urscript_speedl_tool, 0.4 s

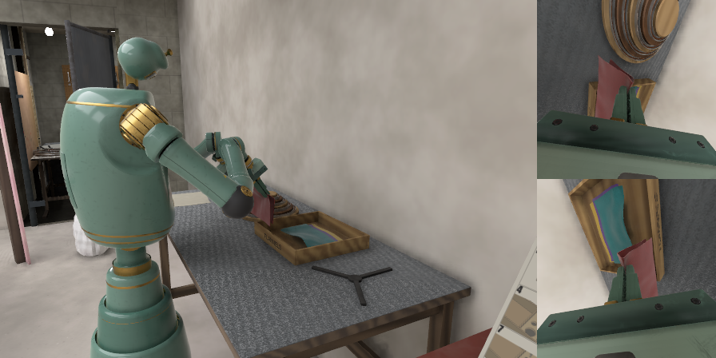R -16 342 1302, 53 81 25, -73 58 -34, 2. L -100 341 1480, 53 81 25, 73 -58 35, 2. Base. Camera 540, 0 22 98, 100 1 0

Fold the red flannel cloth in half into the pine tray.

speedl(in_tool([0.000, 0.000, 0.000, 0.00, 0.00, 0.00]), a=5) # right
rq_move(252) # right
speedl(in_tool([0.000, 0.000, 0.000, 0.00, 0.00, 0.00]), a=5) # left
rq_move(251) # left
set_base([0.039, -0.221, -0.001])
